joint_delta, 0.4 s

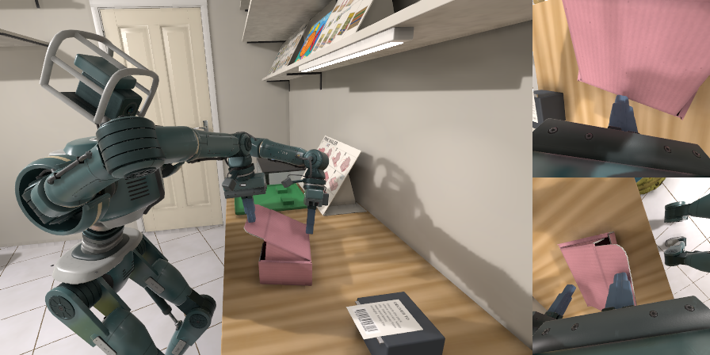R joints 116 21 -108 101 -73 76 -17, 441 -37 167, 12 2 -99, -99 -5 -12, 0. L joints 95 4 -106 37 -53 79 31, 604 14 104, -10 -36 -93, -5 93 -36, 0. Torso joints 324. Base. Camera 591 -708 500, -14 94 -30, 99 14 -5

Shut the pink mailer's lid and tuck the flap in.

R474480474490483471522500 L494495500490498500490500 T501 B500500500
